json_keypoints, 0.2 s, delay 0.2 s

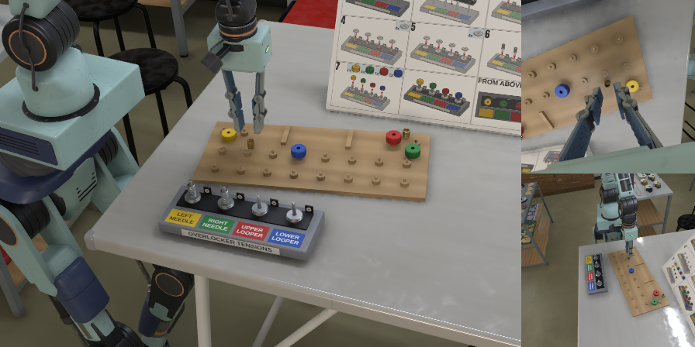R 397 82 69, 0 1 -100, -98 -17 0, 25. Base. Camera 1003 -885 870, -40 66 -63, 88 46 -8
{"arm": {"points": [397.2, 81.5, 189.0, 419.0, 86.1, 69.0, 375.1, 78.3, 69.0]}, "base": [0.0, 0.0, 0.000]}

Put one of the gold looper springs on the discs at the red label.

{"arm": {"points": [398.0, 81.0, 162.4, 419.7, 85.7, 42.4, 375.9, 77.6, 42.5]}}
